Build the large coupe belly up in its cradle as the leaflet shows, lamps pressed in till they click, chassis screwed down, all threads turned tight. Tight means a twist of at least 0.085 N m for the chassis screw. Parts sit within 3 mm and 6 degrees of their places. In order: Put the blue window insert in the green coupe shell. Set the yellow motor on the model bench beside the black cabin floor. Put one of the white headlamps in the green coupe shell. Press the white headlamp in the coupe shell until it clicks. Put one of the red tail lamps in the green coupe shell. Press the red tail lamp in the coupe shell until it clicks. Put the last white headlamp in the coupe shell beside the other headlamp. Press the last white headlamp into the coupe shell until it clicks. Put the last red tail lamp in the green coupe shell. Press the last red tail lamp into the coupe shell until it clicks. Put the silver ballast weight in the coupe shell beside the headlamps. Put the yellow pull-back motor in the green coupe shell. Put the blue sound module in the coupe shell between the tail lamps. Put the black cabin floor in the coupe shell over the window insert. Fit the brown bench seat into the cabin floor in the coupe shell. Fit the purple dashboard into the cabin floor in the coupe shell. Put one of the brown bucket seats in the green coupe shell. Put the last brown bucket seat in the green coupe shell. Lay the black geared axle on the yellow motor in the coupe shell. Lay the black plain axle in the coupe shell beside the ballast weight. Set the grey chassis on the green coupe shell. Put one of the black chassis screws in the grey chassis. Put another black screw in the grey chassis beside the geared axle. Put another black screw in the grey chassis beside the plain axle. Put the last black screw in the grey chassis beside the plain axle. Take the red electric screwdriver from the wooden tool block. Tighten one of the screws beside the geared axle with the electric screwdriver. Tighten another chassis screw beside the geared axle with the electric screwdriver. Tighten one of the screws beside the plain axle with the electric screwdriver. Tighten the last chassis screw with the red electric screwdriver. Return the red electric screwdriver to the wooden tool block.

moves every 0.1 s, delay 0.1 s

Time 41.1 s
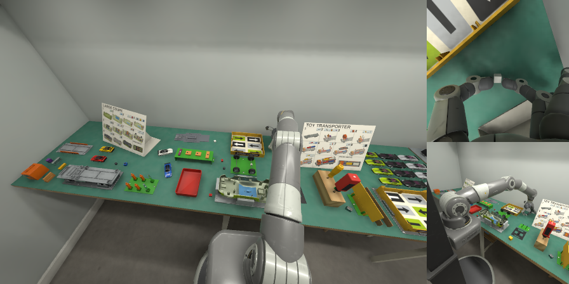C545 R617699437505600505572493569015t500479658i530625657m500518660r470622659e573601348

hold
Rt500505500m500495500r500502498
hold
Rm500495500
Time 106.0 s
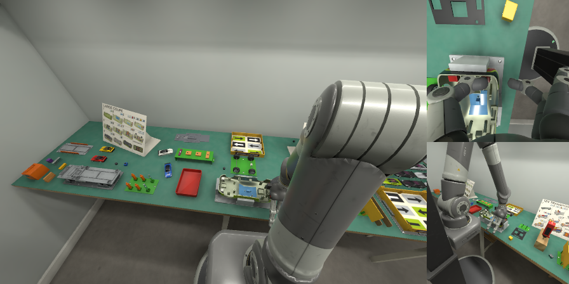C545 R578683327500600500487500401037t500469656i530622659m500530660r470624657e548528287

R500505499
Rt500499504
Rt500498504
hold
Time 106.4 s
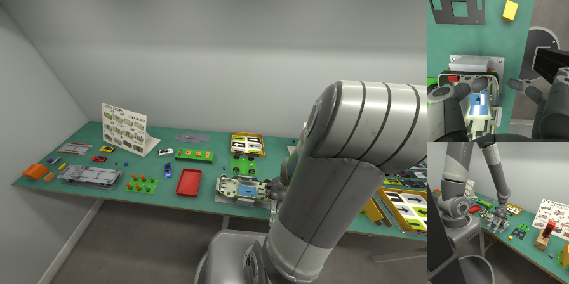C545 R578683327500600501487501401036t500470656i530622659m500530660r470624657e548528287

Rt500497505
R500499500500500500500
R500496499499500500500
R501493498t500502502i500503498m500496500
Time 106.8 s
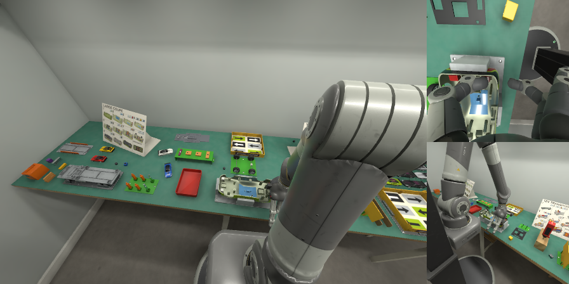C545 R578682327500600501487502401038t500469659i530622659m500530660r470624657e548528285

R508482498t500506499m500495500
R517472497499501500500t500507498m500495500
R532475492499504500500t500505498m500495500
R546483488499506500500m500495500
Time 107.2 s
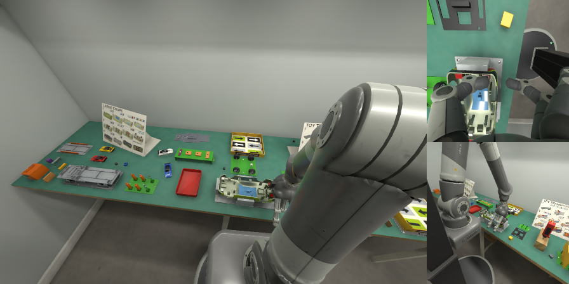C545 R582675326500600500487500401029t500472659i530624657m500525660r470624657e548526278

R555491484499507500500t500502499m500496500
R559497480500507500500t500503499
R559500479500508500500t500499499
R560500479500508499500t500502498i500498502m500495498r500498502
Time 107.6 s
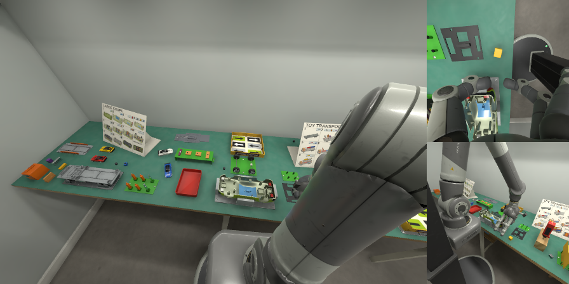C545 R608670318499600500475500403021t500476658i530625657m500520660r470624657e555528282

R560500479499509499500t500502500i500501500m500499500r500501500
R561501480499509499500t500502500i500499501m500497499r500499501
R561502482499509500500i500500499m500502501r500501499
R561502482499509500500
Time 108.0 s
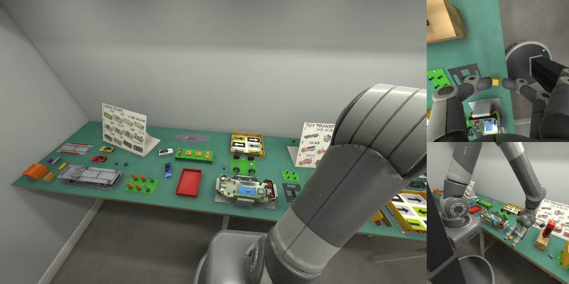C545 R635670309499600499463499407017t500477657i530623658m500518659r470624658e568534293

R560502486499508499500i500504496r500501499
R558503491499508499500t500501500i500505496e538522514
R555505501499508499500
R551507511500508499500
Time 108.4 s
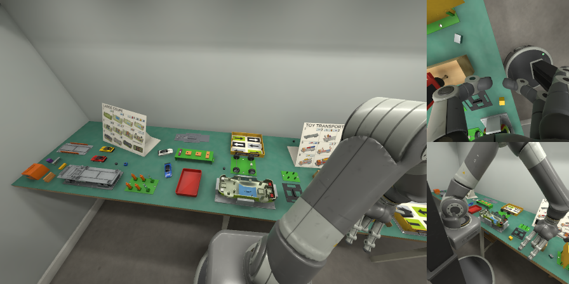C545 R661671303498600497451497413018t500478658i530623659m500519660r470625657e585545301

R543508521500506500500i500501499
R535509527500504500500
R527513530500502499500
R519517529
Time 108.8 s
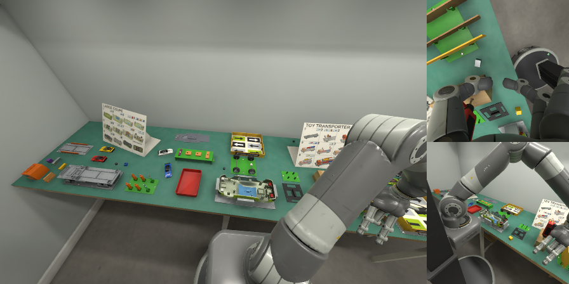C545 R679675313497600496444495417018t500478657i530625657m500519660r470625657e597558309

R512521522
R507523514
R503519508
R501513504
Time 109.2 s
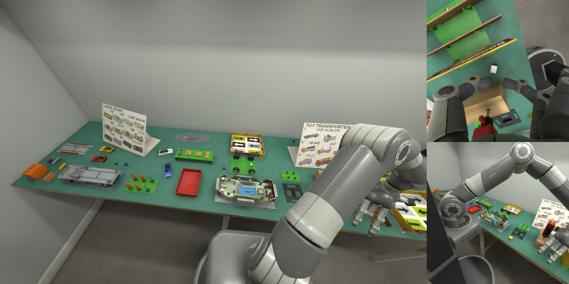C545 R684685321497600496444495417018t500478657i530625657m500519660r470625657e601567313

R500506502
hold
hold
hold
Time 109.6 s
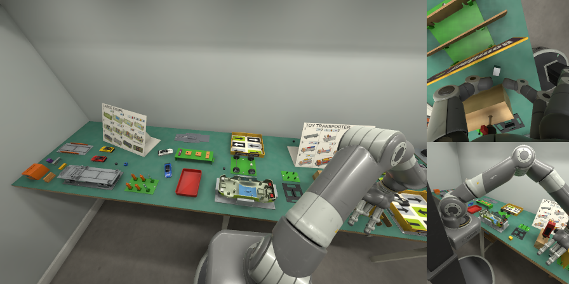C545 R684687322498600497444496417018t500478657i530625657m500519660r470625657e602567313

R500500500
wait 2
R500507500
R500515500500499500500
R500522500
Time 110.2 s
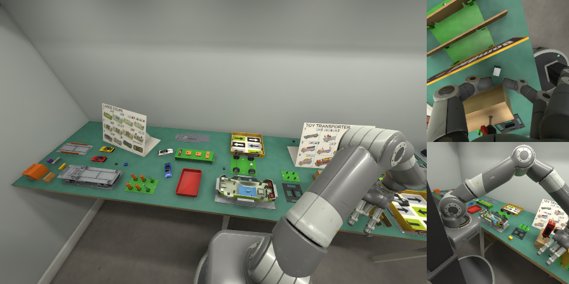C545 R685689322498600497444496417018t500478657i530625657m500519660r470625657e603569314

R500524501500499499500
R500518501
R500510500
hold
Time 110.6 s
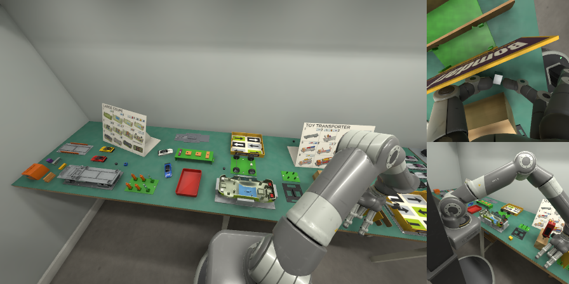C545 R685698322498600496445496416018t500478657i530625657m500519660r470625657e605573315

hold
hold
Rt500504500m500496500
Rt500505500m500495500
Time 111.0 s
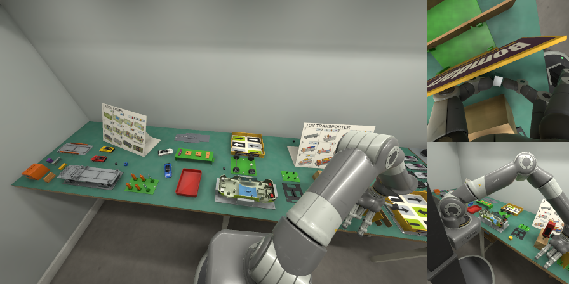C545 R685699322499600497445496417016t500479657i530625657m500519660r470625657e605573315

Rm500495500
Rt500499500m500499499
Rt500501498i500498502m500495497r500497503
Rt500504497i500494505m500491495r500493506
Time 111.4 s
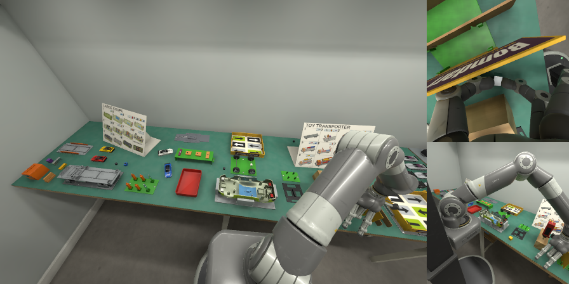C545 R685699322499600497445497417011t500481658i530624657m500515659r470624657e605573315

Rt500506497i500493506m500490495r500493506
Ri500492506r500492506
Rt500507497i500492506m500489495r500492506
Ri500492506r500492506
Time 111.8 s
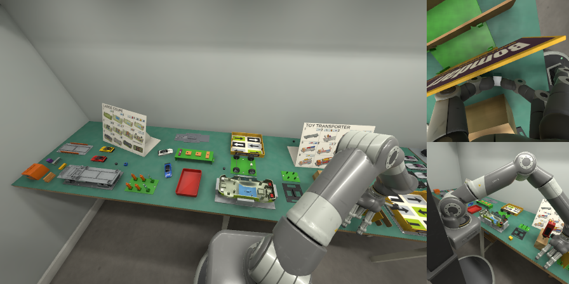C545 R685698322499600497445497417011t500481658i530615665m500515659r470615665e605573315

Ri500492505r500492505
R500500500i500492505r500492505
R500494499i500492505r500492505
R499485499i500492505r500492505
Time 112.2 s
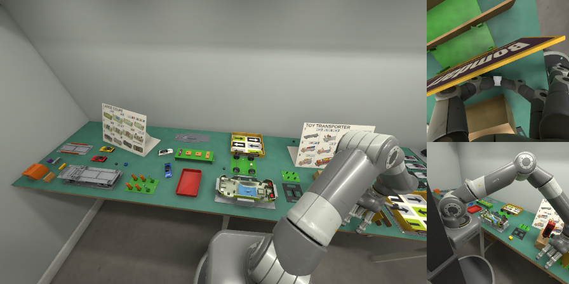C545 R685698322499600497445496417010t500481658i530605671m500515660r470605671e604573315

R499472499
R497463497
R494461490500499501500e488475487
R490464483500498501500e487473484
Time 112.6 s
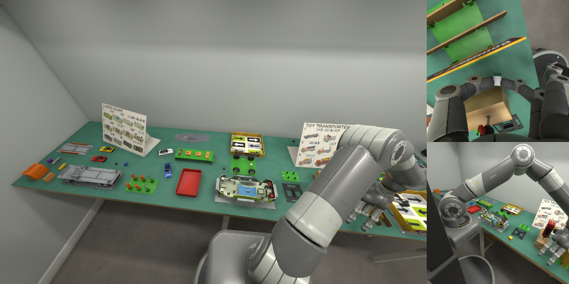C545 R684685321499600497445497416010t500481658i530600675m500515660r470599675e601567313

R481472473500497501500e483470482
R471478467500494501500
R459483468500489501500
R449487475499483500500
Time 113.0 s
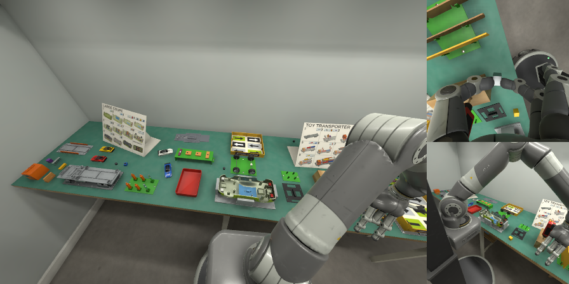C545 R671672307499600498454497411010t500481658i530600675m500515660r470599675e589548303

R441491488499476500500
R438493500499470501500
R437495509499466501500
R436497516499463501500
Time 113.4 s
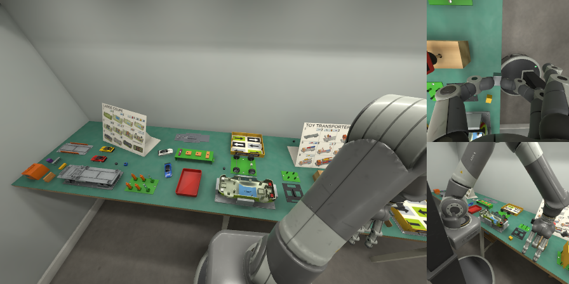C545 R644669305501600497496497400010t500481658i530600675m500515660r470599675e571534291

R436498519499460501500
R437498521499459501500
R437498522499458501500
R438499523500457501500
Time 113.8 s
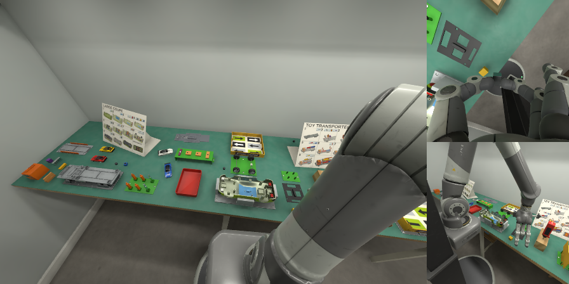C545 R616668314503600497557496418010t500481658i530600675m500515660r470599675e557527279

R439499524500457501500
R439499524499457501500
R438500524499456502500
R438500524500456502500
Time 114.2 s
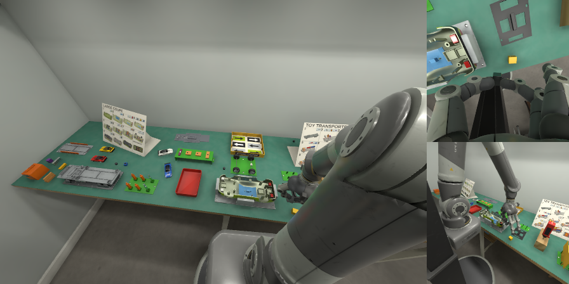C545 R589668325505600498596495472010t500481658i530600675m500514660r470599675e549525272

R439500523501457501500
R439500522500457501500
R438500522500457502500
R438500523500457502500
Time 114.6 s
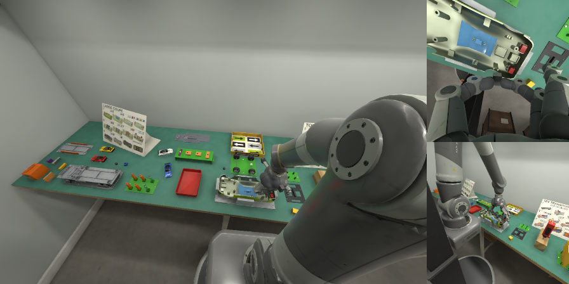C545 R561668335505600501592495539010t500481658i530600675m500514660r470599675e545525270

R438500523500457502500
R437501522500457502500
R438503522501458502500
R441506521501461502500
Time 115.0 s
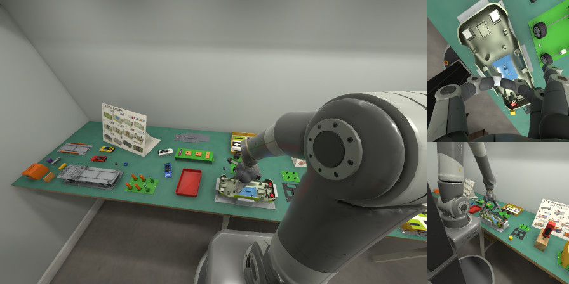C545 R534669344503600503548496588010t500481658i530600675m500514660r470599675e541526277

R450514517500469502500
R462521512500478502500
R479521507500488502500
R492516503500496501500
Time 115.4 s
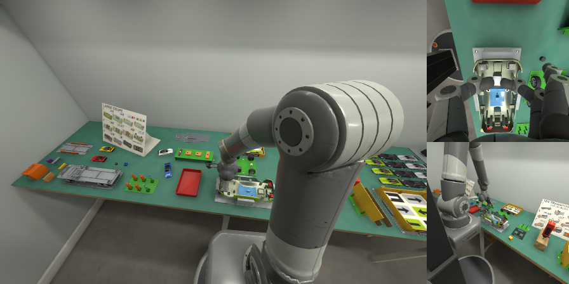C545 R517676349501600503514497599010t500481658i530600675m500514660r470599675e537529289

R498509502
hold
hold
hold
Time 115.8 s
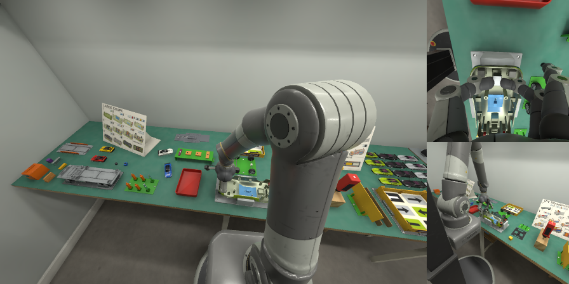C545 R516679350500600503513497599010t500481658i530600675m500514660r470599675e536530292

hold
hold
hold
R500503500499499500500
R500506500498499500500
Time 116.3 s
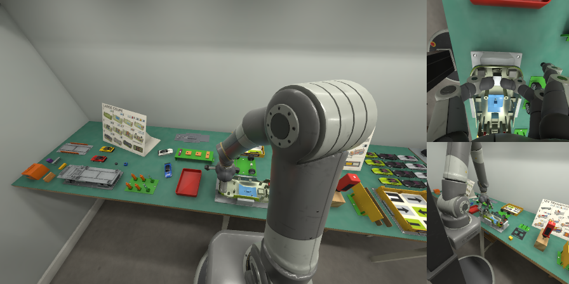C545 R516679350500600503513497599010t500481658i530600675m500514660r470599675e536531293

R500507501498500500500
R500506501
R500504500
R500502500
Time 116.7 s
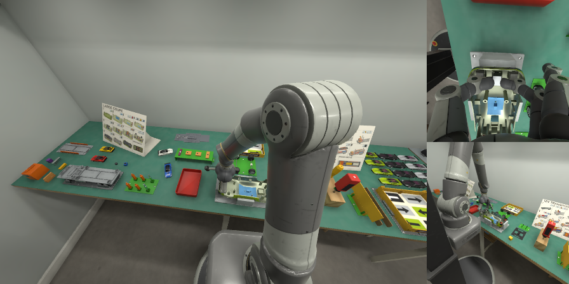C545 R516682350500600501513499599010t500481658i530600675m500514660r470599675e535532296

hold
hold
Rm500492496r500499500
Rt500502499m500497499
Rt500499500m500501500r500501500
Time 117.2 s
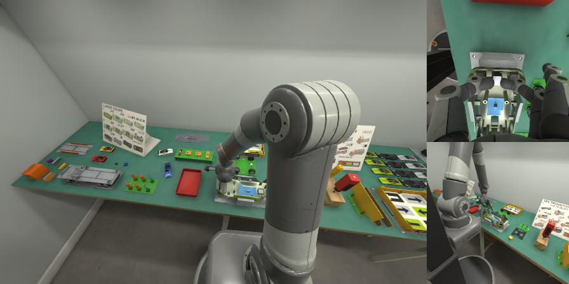C545 R516682350500600501513499599010t500481658i530600675m500515660r470598675e535532296

Rt500498500m500502500r500501500
Rt500497500m500503500
Rm500502500
hold
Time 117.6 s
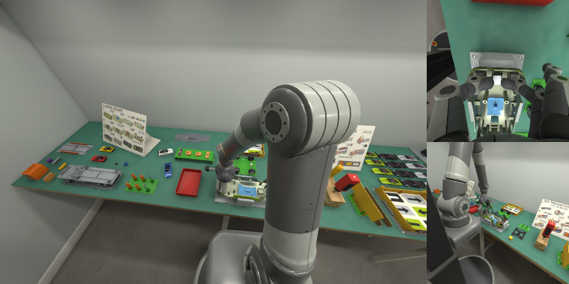C545 R516682350500600501513499599014t500479658i530600675m500517660r470599675e535532296

hold
Rt500498501
R501498500
R501493499
R505487497500503500500t500494500i500507496m500507500r500507496
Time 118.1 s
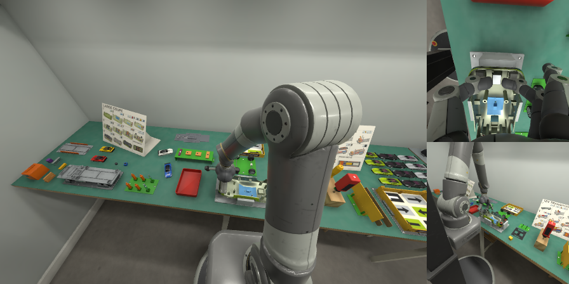C545 R516681350500600501513499599016t500478658i530600675m500517660r470599675e536532296

R516483494500509500500t500496500i500514491r500513492
R530483491500516500500i500519487r500518488
R545489485500524500500r500517488
R554496482500529500500i500511491r500511491
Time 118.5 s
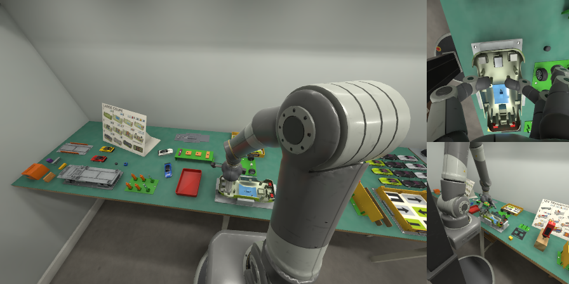C545 R529674346500600502536498593027t500474658i530617663m500524660r470617663e540527284

R558499481501531499500i500507494r500507494
R559500480501532498500r500505496
R559500479500532498500
R560500480500532499500i500501499
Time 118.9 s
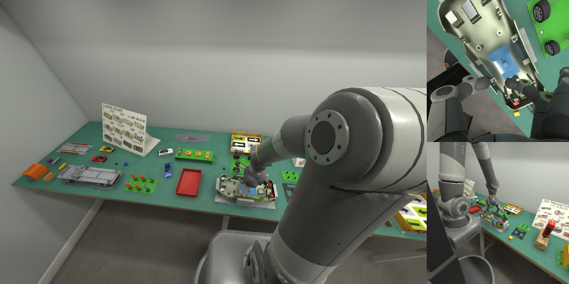C545 R555674337502600502576497565027t500473658i530624658m500524660r470623659e545526277

R560501481500533498500
R560501480500533498500
R560500480499532498500
R560501481499532497500
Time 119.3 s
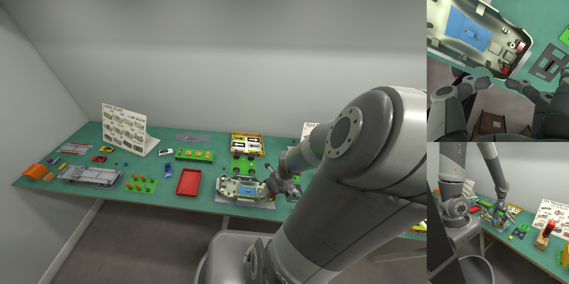C545 R581674328503600501598497520027t500473658i530624657m500524660r470623659e550526276

R558505481499531497500t500500499
R554511482499528498500
R546520486499524498500
R534525490499518498500e523512528
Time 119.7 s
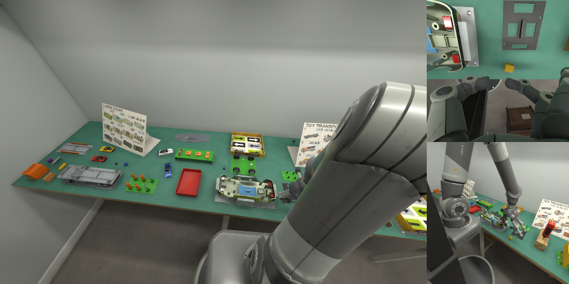C545 R604679320505600498597495477027t500474658i530624657m500524660r470623659e557529286

R519522494500510498500e519510520
R509514497500504498500
R503506499
R501502501500500499500
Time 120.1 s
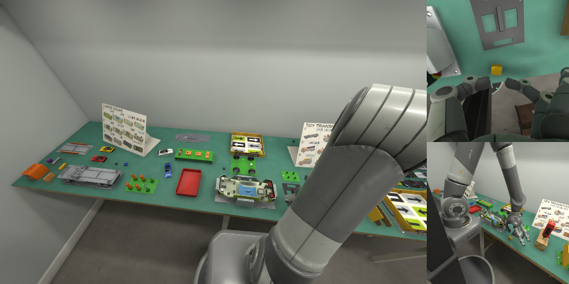C545 R610686318506600497594494467027t500473658i530624657m500524660r470623659e563532291

hold
hold
hold
R499506500500501500500
R499514500501502500500
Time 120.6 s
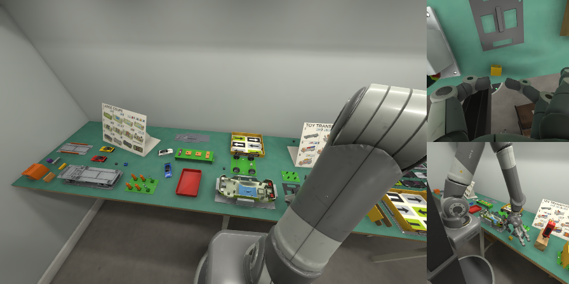C545 R610686319506600497594493467027t500473658i530624657m500524660r470623659e564533293

R500521501501503500500
R500524501
R500518500500501499500
R500509500
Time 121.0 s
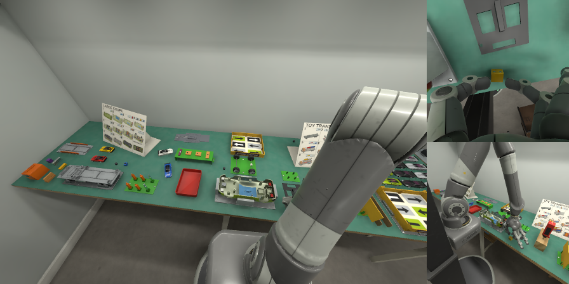C545 R610695319506600497593493464027t500473658i530624657m500524660r470623659e569537300

hold
hold
hold
R500500500t500504500m500496500r500502498
Rt500505500m500495500
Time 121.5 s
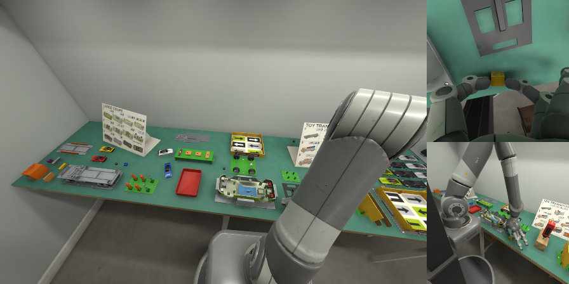C545 R610697319507600498593493464027t500474658i530624657m500524660r470623659e569538300

Rm500495500
Rt500503500m500495500
Rt500500499m500497499r500502498
Rt500501498i500495504m500495497r500499500
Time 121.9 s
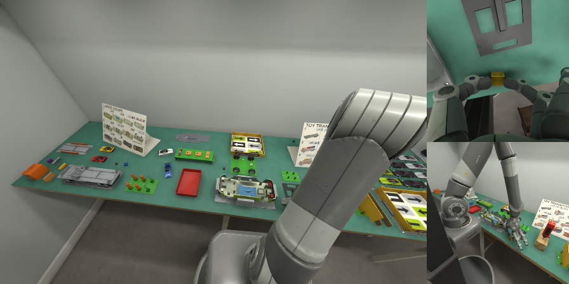C545 R610696319507600498593493464020t500477658i530624657m500520661r470622660e569538300

Ri500493506r500498502
Rt500504499i500493506m500494498r500498502
Ri500493506m500494498r500498501
Rt500505498i500492506m500493497r500497502
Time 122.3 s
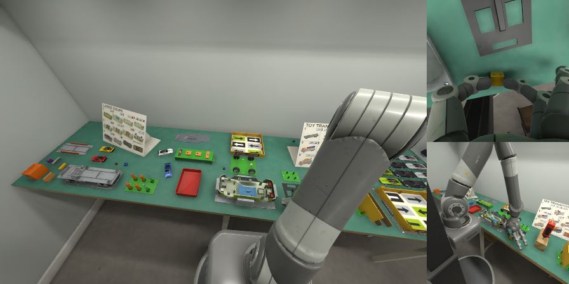C545 R610697319507600498593493464020t500476658i530617664m500520660r470617664e569538300

Rt500505498i500492506m500491496r500495503
R500499500t500506498i500493505r500492505
R500494500i500494504m500490495r500492505
R500486500t500507497m500489495r500492505
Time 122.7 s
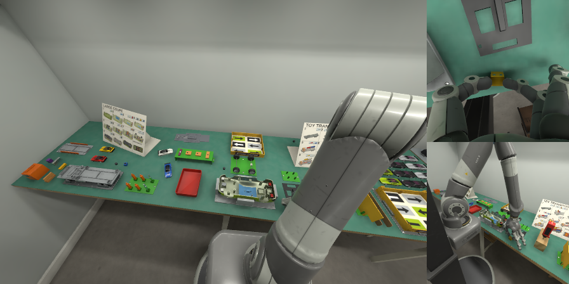C545 R610695319507600498593493464020t500476658i530608670m500520660r470609669e568537299

R500474500i500496502r500492505
R499464500i500496502r500492505
R493458504500499501500i500496502r500492504
R485458509499498501500i500495502
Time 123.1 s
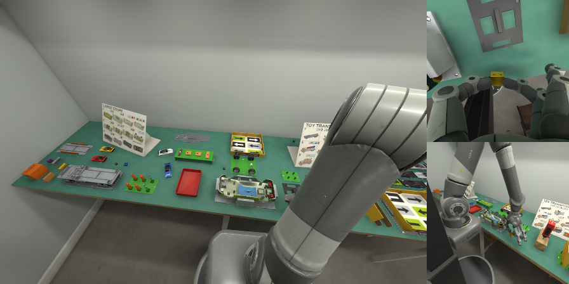C545 R609681320507600499593493464020t500476658i530603673m500520660r470600674e559530288

R472465517499495500500
R460475524499493500500i500495502r500497501
R451487529499491500500i500495502
R447496532500490500500
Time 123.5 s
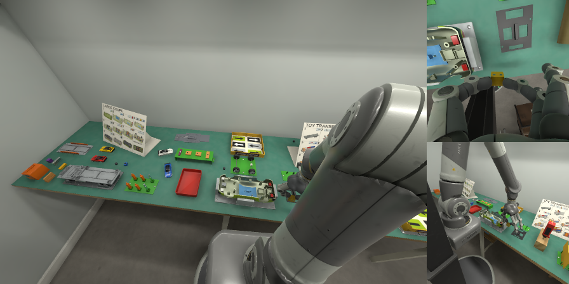C545 R592669329508600498596492474020t500476658i530597675m500520660r470595676e550526277

R446503531500491501500
R451509528500492501500
R463518521500494501500
R477525514500496501500
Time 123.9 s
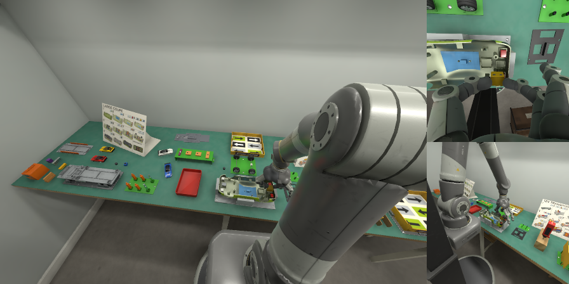C545 R572673341508600499599492486020t500476658i530594676m500520660r470594676e546527284

R489524507501498501500
R497517502
R500508499
R501503499
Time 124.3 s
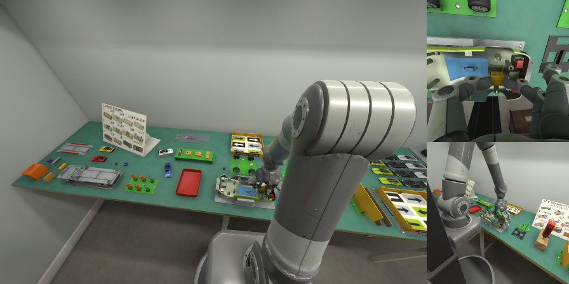C545 R569681343508600499599492487020t500476658i530594676m500520660r470594676e545530291

hold
hold
hold
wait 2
R500503501500499501500
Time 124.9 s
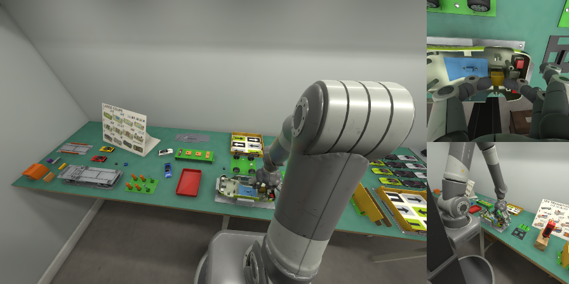C545 R569681343507600500599493487020t500476658i530594676m500520660r470594676e545530292

R501506502501499502500
R501507502
R500507500
R499506500
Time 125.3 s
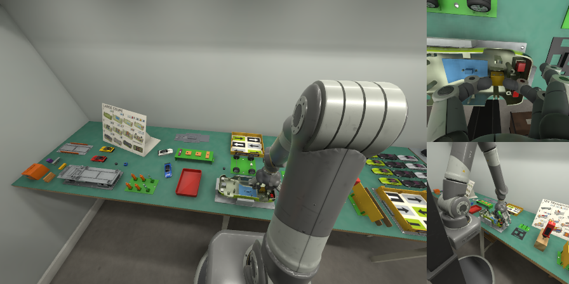C545 R569684344505600500599495488020t500476658i530594676m500520660r470594676e546531295

R500504500
hold
R500500500
hold
hold
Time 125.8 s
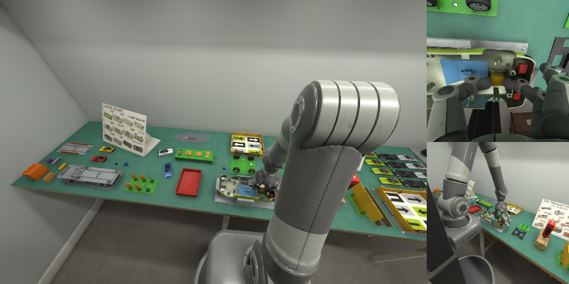C545 R569685344505600501599495488020t500476658i530594676m500520660r470594676e547531296

Rt500505497m500492496
Rt500502499m500497499
Rt500499500m500501500
Rt500498500m500502500
Rt500496500m500503500
Rt500498500i500504498m500504500r500504498
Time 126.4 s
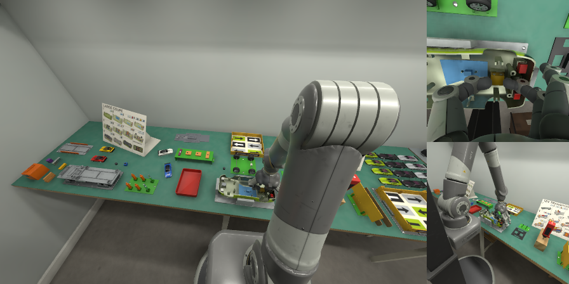C545 R569685344505600501599495488022t500476658i530594676m500520660r470594676e547531296

hold
hold
Rm500503500
Rm500504501
